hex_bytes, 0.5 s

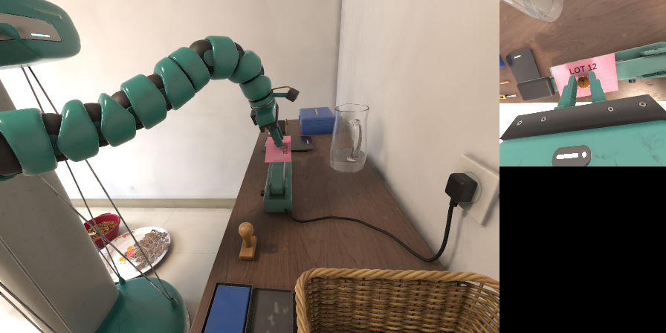R 63 245 666, 31 93 22, -14 27 -95, 23. Camera 402, -5 44 90, 99 10 0

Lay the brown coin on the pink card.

7F880F8407FF801803D4F
